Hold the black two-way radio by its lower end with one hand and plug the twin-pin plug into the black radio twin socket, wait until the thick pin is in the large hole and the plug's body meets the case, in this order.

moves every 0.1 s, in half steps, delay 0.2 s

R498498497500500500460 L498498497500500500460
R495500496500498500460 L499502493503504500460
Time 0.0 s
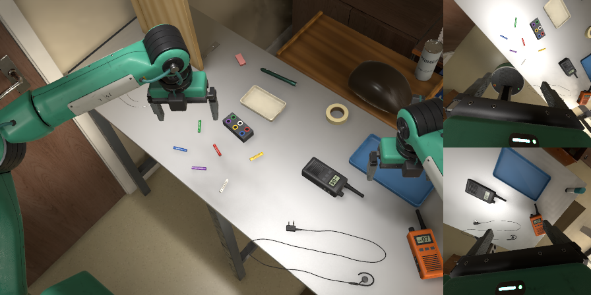C559 R568732363500600501600500494110e587679271 L458711394500600499600500493110e373671359

R492502496500494500460 L503506488506510501460
R478514494500484500465 L510516474513526500500
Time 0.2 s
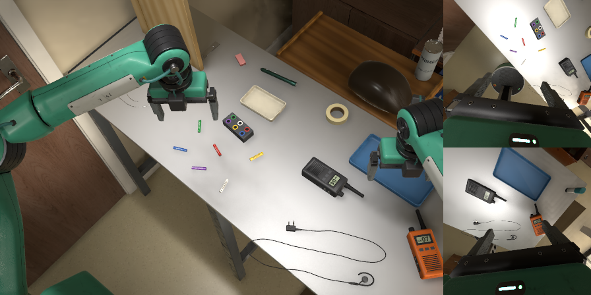C559 R568732363500600501600500495096e588679271 L458711394499600500600501493110e373671359

R461528490500470500500 L521532458521544501500
R447540488500458500500 L528542445530556502500
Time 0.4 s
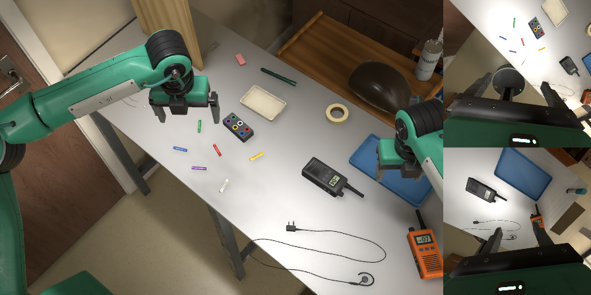C559 R567733363500600501600500498057e588680271 L458713393499600503599501487110e372671359

R437546488500450500500 L533544439532562503460
R433552486500446500500 L534544436532564503460e502496499
